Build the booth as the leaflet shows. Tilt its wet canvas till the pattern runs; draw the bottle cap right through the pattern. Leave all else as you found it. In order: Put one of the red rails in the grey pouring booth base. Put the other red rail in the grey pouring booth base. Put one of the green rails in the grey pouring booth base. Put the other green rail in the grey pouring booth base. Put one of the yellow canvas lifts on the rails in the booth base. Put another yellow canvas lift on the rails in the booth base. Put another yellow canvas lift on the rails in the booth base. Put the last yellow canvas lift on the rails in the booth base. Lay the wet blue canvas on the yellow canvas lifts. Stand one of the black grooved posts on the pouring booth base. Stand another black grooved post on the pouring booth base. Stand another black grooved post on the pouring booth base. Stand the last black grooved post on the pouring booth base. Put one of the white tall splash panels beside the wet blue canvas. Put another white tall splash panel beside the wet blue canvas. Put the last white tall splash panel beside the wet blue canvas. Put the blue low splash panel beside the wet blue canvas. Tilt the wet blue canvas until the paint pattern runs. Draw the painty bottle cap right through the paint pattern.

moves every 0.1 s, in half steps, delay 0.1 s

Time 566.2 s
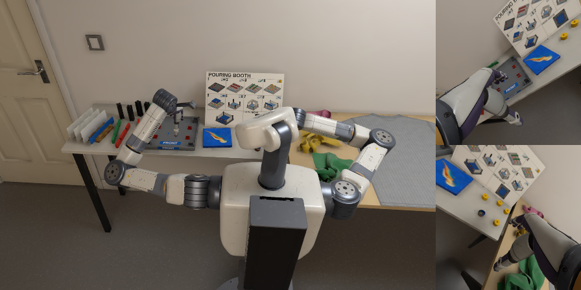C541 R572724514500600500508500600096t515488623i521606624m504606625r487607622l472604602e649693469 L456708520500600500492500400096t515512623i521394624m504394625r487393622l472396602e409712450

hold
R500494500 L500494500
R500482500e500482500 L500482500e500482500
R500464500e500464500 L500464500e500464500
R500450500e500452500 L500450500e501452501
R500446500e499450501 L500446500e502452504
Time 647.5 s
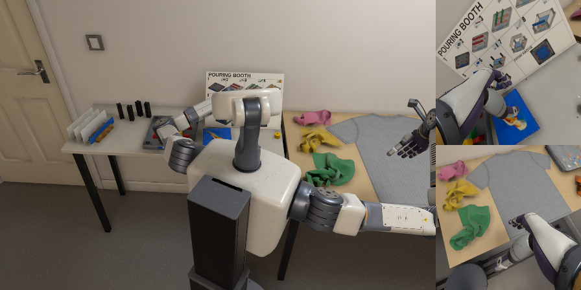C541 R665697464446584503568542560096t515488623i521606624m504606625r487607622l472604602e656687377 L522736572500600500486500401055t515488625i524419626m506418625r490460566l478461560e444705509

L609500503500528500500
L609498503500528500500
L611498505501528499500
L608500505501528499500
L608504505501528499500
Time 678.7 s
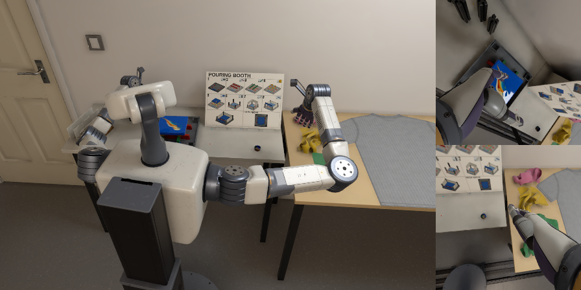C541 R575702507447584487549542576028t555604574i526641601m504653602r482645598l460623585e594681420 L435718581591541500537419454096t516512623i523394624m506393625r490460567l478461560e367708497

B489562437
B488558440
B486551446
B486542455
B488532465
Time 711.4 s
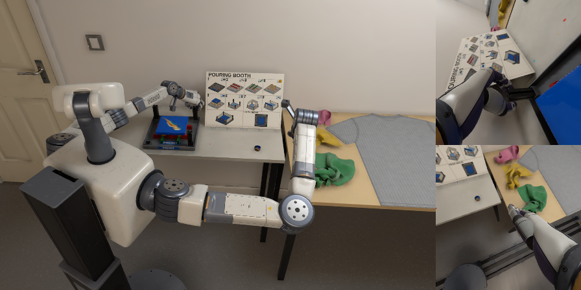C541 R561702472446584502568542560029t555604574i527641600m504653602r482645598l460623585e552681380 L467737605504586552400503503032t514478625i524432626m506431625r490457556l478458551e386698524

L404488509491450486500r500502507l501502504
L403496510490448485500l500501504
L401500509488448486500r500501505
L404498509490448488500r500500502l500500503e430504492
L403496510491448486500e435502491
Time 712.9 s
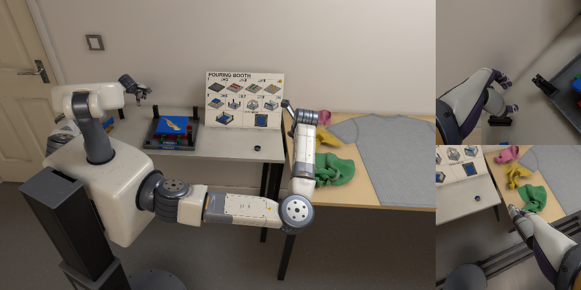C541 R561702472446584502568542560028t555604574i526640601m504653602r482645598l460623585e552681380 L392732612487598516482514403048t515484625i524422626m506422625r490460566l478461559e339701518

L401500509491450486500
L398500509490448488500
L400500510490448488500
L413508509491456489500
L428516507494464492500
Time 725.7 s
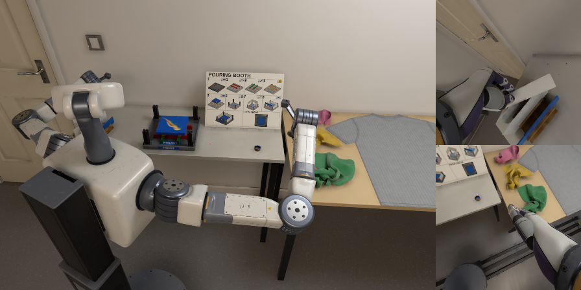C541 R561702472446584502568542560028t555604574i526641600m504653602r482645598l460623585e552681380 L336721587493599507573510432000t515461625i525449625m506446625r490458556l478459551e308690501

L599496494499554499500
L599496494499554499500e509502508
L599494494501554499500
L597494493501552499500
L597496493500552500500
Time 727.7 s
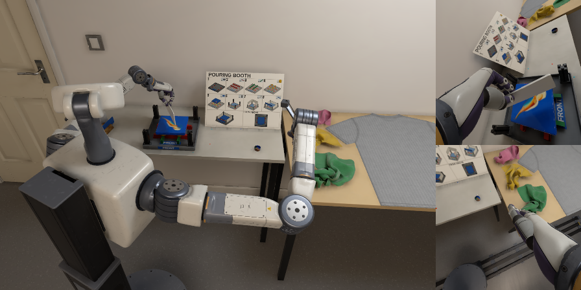C541 R561702472446584502568542560027t555604574i526639603m504653602r482645598l460623585e552681380 L439716579509600504410510457000t515461625i525449625m506446625r490457556l478458550e352700523

L597494495500554500500
L595496495501552499500
Ri500503496 L575512493503540500500
L548526496501526501500
L520522499500512500500
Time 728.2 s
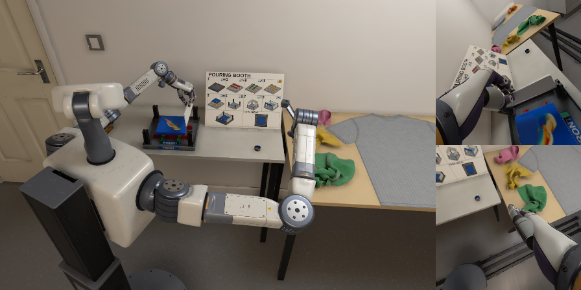C541 R561702472446584502568542560028t555604574i527640601m504653602r482645598l460623585e552681380 L462716578510599500401510498000t515461624i525449625m506446625r490457556l478458550e380694526

hold
L499500501
hold
hold
L501500501501494501500t503482494i496511496
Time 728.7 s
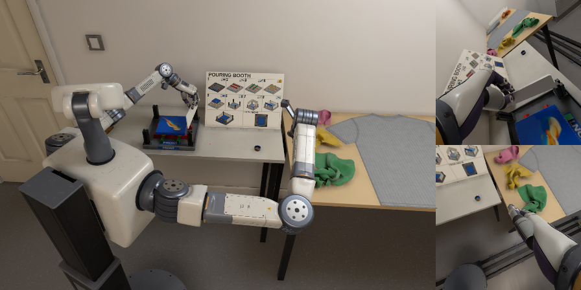C541 R560702472446584502568542560028t555604574i526640601m504653602r482645598l460623585e552681380 L466719577510599499401510506000t515461624i525449625m506446625r490457556l478458550e384693525

L501502501502488504500
L501504501500486506500
L501504501500488506500
L501502501500492503500
hold
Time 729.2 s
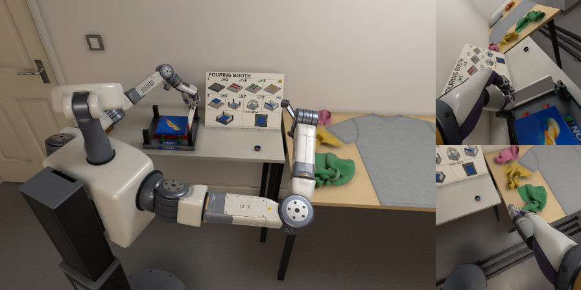C541 R561702472446584502568542560028t555604574i526640601m504653602r482645598l460623585e552681380 L467720577507600501400507498000t514461625i524449626m506446625r490457556l478458550e383694525

hold
hold
L500502497496500502500
L500504497494498503500
L501506499
L500510500499500501500
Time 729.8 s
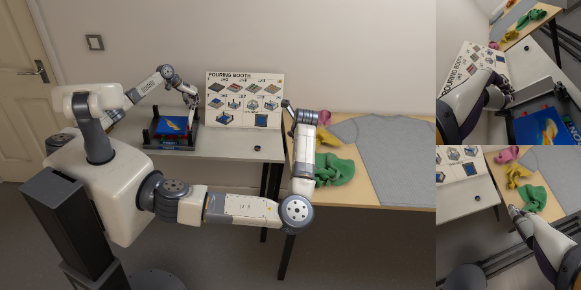C541 R561702472446584502568542560028t555604574i526641601m504653602r482645598l460623585e552681380 L467720577505600499400505496000t514461625i524449626m506446625r490457556l478458550e384694525

L500510500
L500510500
L500508500
L500508500
L500504500
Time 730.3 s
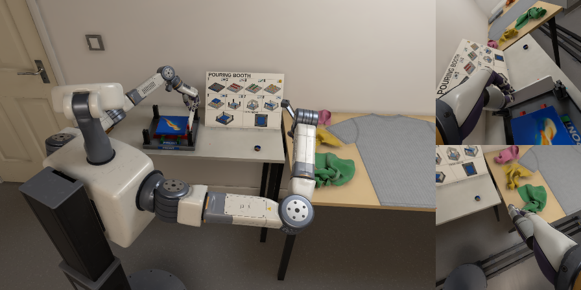C541 R561702472446584502568542560028t555604574i526641601m504653602r482645598l460623585e552681380 L467723577505600498400505496000t514461625i524449626m506446625r490457556l478458550e384695525

L500502500
hold
hold
L500522500
L500546500
L499560499499500499500
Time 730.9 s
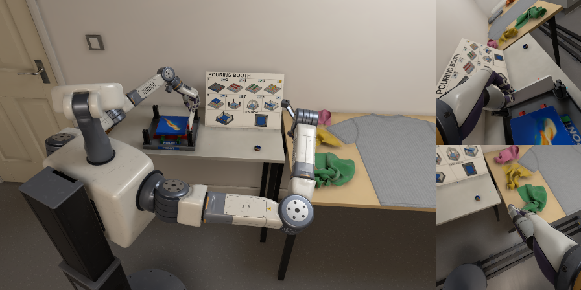C541 R561702472446584502568542560028t555604574i526641601m504653602r482645598l460623585e552681380 L467725577505600498400505496000t514461625i524449626m506446625r490457556l478458550e384696524

L500556500
L500552500e496518493
L500546500
L499532499
L499520499
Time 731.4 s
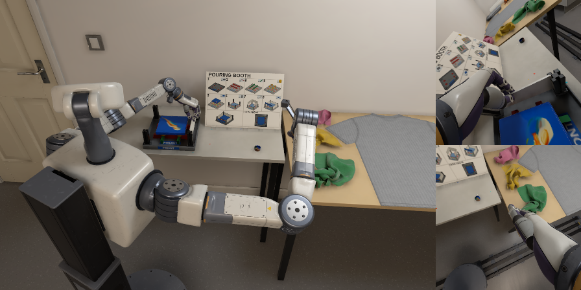C541 R561702472446584502568542560028t555604574i526641601m504653602r482645598l460623585e552681380 L467739577505600498400505496000t514461625i524449626m506446625r490457556l478458550e383702523

L500508500
hold
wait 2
Lt502490497i499506498m500503499
Lt499500500i500501500m500501500
L499502501t500502500i500498500m500498500
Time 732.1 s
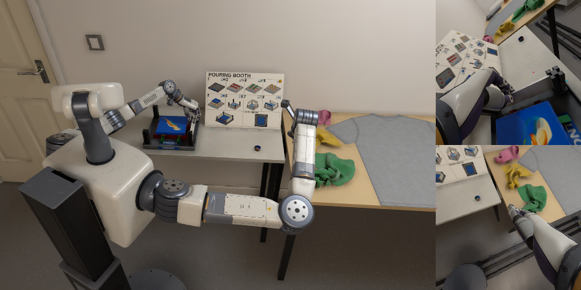C541 R561702472446584502568542560028t555604574i526641600m504653602r482645598l460623585e552681380 L467741577506600498400506496000t514461625i524448626m506446625r490457556l478458550e383703522

L497496500t500504500i500495500m500496500
L492468500t501509499i500488499m500489500r500501502l500501501
L480440501501502499500t501514499i500482499m500487500r500504504l501502505
L446442502504504498500t501510499i500486499m500491500r500501505l500501504
L414466501504506498500t500504500i500493499r500501503l501502504
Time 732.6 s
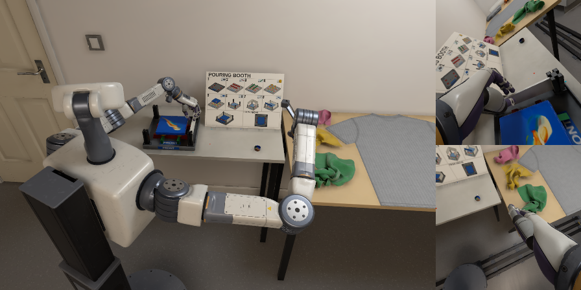C541 R561702472446584502568542560028t555604574i527641600m504653602r482645598l460623585e552681380 L465735577506600498400506496018t515470625i524439626m506436625r490458557l478459552e381701523

L394488502504508498500r500499505l501501504
L388496502506510497500i500501500l501501504
L388500502507510498500t500499500l500500503e405510488
L391500502506508500500r500500502l500500502e410502485
L391500502506508500500
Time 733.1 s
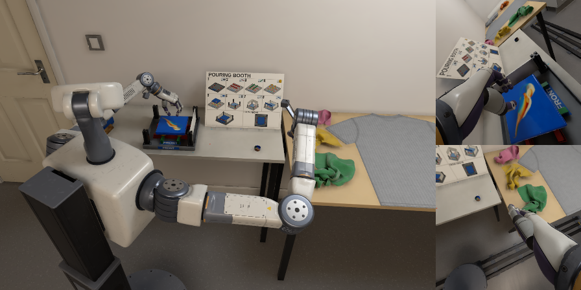C541 R560702472446584502568542560028t555604574i527641600m504653602r482645598l460623585e552681380 L442731578508600503400508503027t515474625i524432625m506432625r490459564l479461558e358704523

L390500501504508498500r500501501
L390500501506510497500r500501501
L388500502507510498500
L391500502506508500500
L391500502506508500500
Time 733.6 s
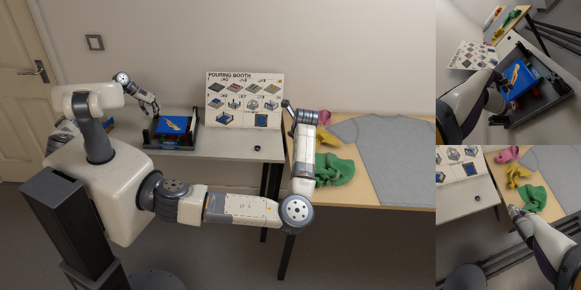C541 R561702472446584502568542560028t555604574i527641600m504653602r482645598l460623585e552681380 L410730579510599509401509512027t515474625i524433626m506432625r490460566l478461560e337704517

L391500502506510500500
L391500502507510498500
L388500502506508497500e445476474
L388500502504508498500
L390500501506508500500
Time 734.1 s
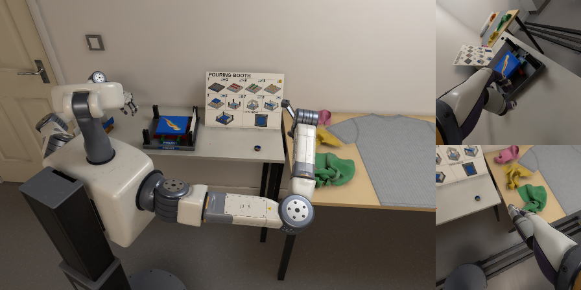C541 R561702472446584502568542560028t555604574i527641600m504653602r482645598l460623585e552681380 L382730580512598514403510520027t515474625i524433626m506432625r490460566l478461560e322700509

L392502501507508498500
L391500502507508498500
L391500502506510500500
L390500504506510500500
L394504502506508500500
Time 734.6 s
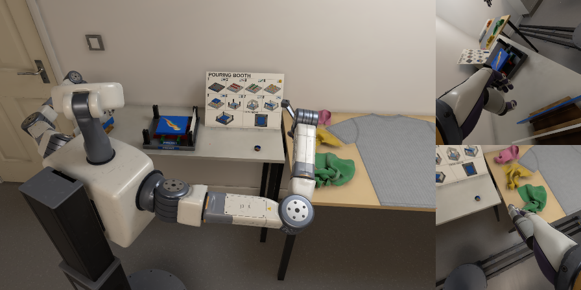C541 R561702472446584502568542560029t555604574i527641600m504653602r482645598l460623585e552681380 L353730581515597518405510528027t515474625i524433626m506432625r490460566l478461560e313695504

L411520502506506500500
L436532501504506501500
L466526501
hold
hold
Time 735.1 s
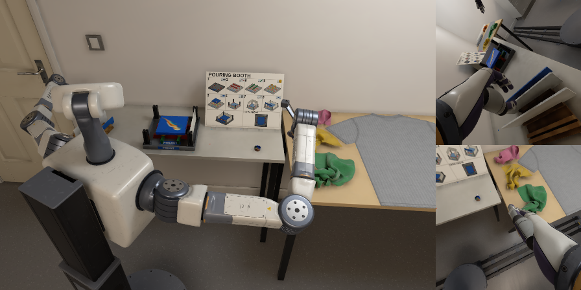C541 R560702472446584502568542560029t555604574i527641600m504653602r482645598l460623585e552681380 L333735582517596521407509534027t515474625i524433626m506432625r490460566l478461560e313694505

L503500500500500500500
Ri500500499
hold
Ri500500499 L501512501t500494500i500506500m500504500
Ri500504495 L503532500
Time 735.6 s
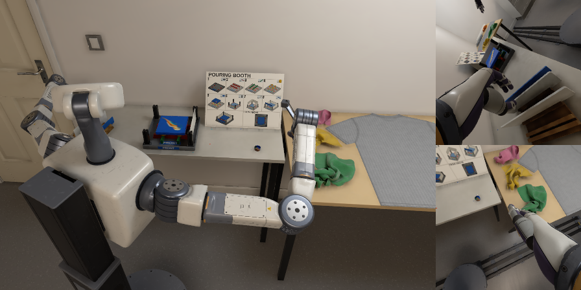C541 R561702472446584502568542560028t555604574i526639602m504653602r482645598l460623585e552681380 L333735582517596521407509534027t515474625i524433626m506432625r490460566l478461560e313694505

L504546501i500506500m500504500
L503546500t500495500i500506500m500505500
L500534500t500495500i500506500
L500516500t500495500i500506500m500505500
L500504500t500495500i500507500m500505500
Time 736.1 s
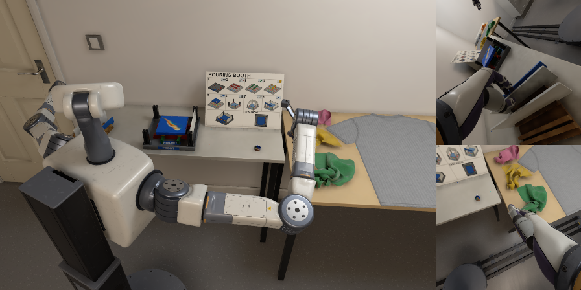C541 R561702472446584502568542560028t555604574i526640601m504653602r482645598l460623585e552681380 L334745582517596521407509534010t515466625i524442626m506439625r490460566l478461560e315698505

Lt500495500i500506500m500505500
Lt500495500m500505500
L500500500t500500499i499503499m500505500
Lt500498499i499503499m500502500
Lt501490497i498507498m500501499r500500499l500500499
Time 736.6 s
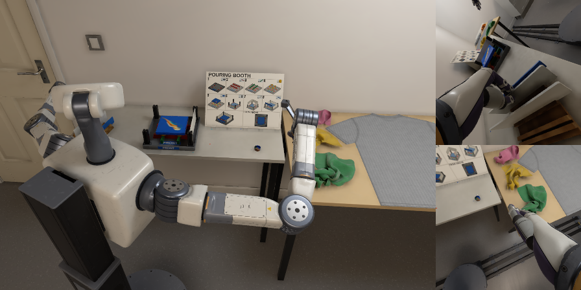C541 R561702472446584502568542560028t555604574i526640601m504653602r482645598l460623585e552681380 L334745582517596521407509534001t515462625i524447626m506446626r490460566l478461560e315698505

Lt502481494i498507497m500503497r500500497l501500497
Lt502477492i498510496m500506496
Lt502480493i497511496r500500497l501499497
Li496512496r500500497l501499497
hold
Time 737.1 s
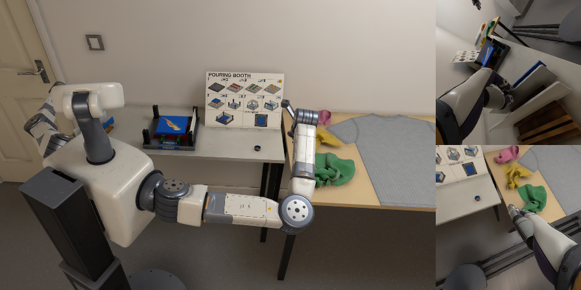C541 R561702472446584502568542560028t555604574i526640601m504653602r482645598l460623585e552681380 L334745582517596521407509534000t515460625i525447626m507447625r490460563l479461557e315698505

L500494500r500500497l500500498
L506466500
L516436501500498500500r500499497l500500498
L544430500500496500500e483478489
L572442499500492500500e483484489
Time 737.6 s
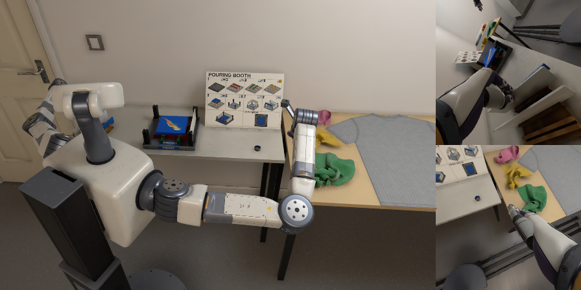C541 R560702472446584502568542560028t555604574i526641601m504653602r482645598l460623585e552681380 L335739582517596521406509534000t515460625i523448626m507446625r490460559l479460553e314696504

L592460498499492499500i498511496r499499498l500499499
L599470500500490497500
L600476501501490499500
L602476499500490500500r500498499l500499499
L602476499500490500500
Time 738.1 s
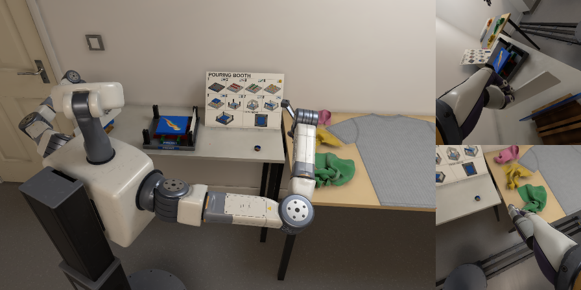C541 R561702472446584502568542560028t555604574i526641601m504653602r482645598l460623585e552681380 L358728582515596522404509526000t514461625i524449626m507446625r490458556l478459552e312695503

L602476499501490499500
L602476499501490499500
L599476500499492499500e533506526
L602474499499492499500
L602474499501490499500
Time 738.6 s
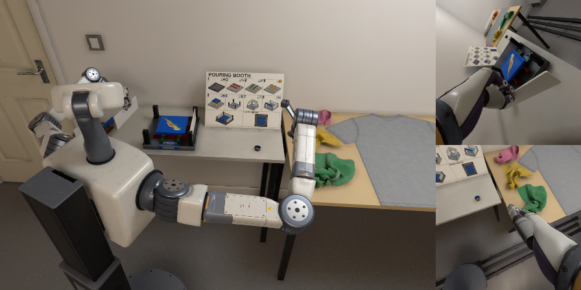C541 R561702472446584502568542560028t555604574i526641601m504653602r482645598l460623585e552681380 L381722581513596524402509519000t514461625i524449626m507446625r490457556l478458551e319698508

L602476499501490499500
L596480500500490500500
L575498499
L547516500500496500500
L518516501t504480493i498509497m499508496
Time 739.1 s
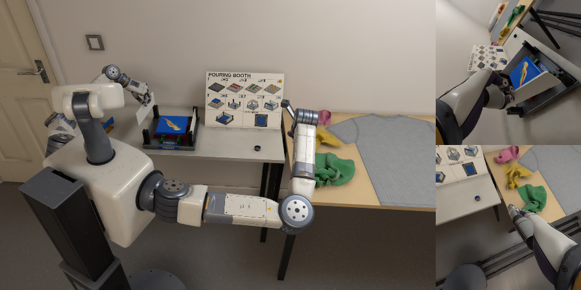C541 R561702472446584502568542560028t555604574i526641601m504653602r482645598l460623585e552681380 L408717581511596524401509510000t514461625i524449626m507446625r490457556l478458551e332700516

L506506500
L500500500
hold
hold
L500500500501494499500
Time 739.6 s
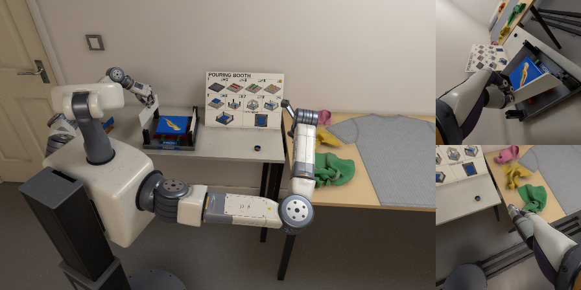C541 R561702472446584502568542560028t555604574i526641600m504653602r482645598l460623585e552681380 L411719581511596524401509509000t515461625i525450626m507446625r490457556l478458551e333701516

L499500499501488499500
L499500499501486501500
L500500497501488501500
L501500499500488500500
L501500499500488500500t505480492
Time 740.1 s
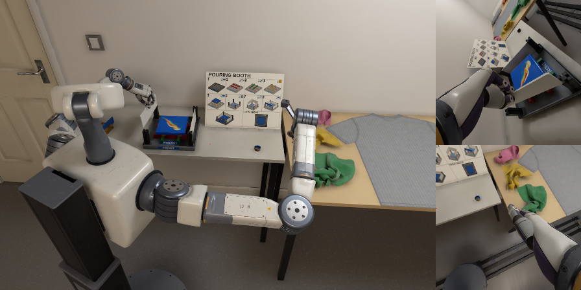C541 R560702472446584502568542560028t555604574i526641600m504653602r482645598l460623585e552681380 L411719581509596526400509501000t515461625i525450626m507446625r490457556l478458551e331701515

L499500499500486500500
L500500497501488501500
L500502497500492500500
hold
hold
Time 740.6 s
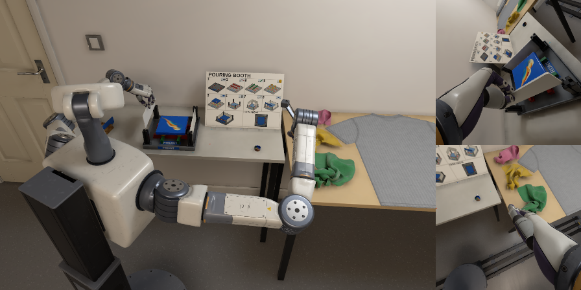C541 R561702472446584502568542560028t555604574i526641600m504653602r482645598l460623585e552681380 L411719580506596527401509490000t515461625i525450626m507446625r490457556l478458551e329701514

hold
L500500503
L499502504500502503500
L500506503
L501508501
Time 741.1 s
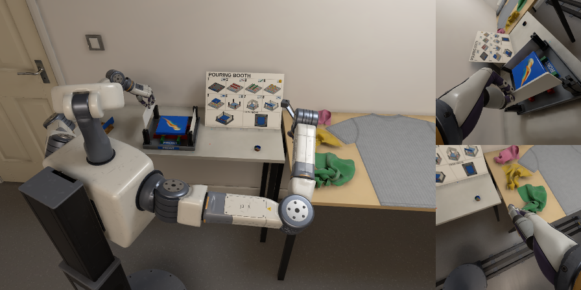C541 R561702472446584502568542560028t555604574i526641600m504653602r482645598l460623585e552681380 L411720581505596527401508491000t515461625i525450626m507446625r490457556l478458551e330701514

L500510500
L500510500
L500510500
L500508500
L500506500
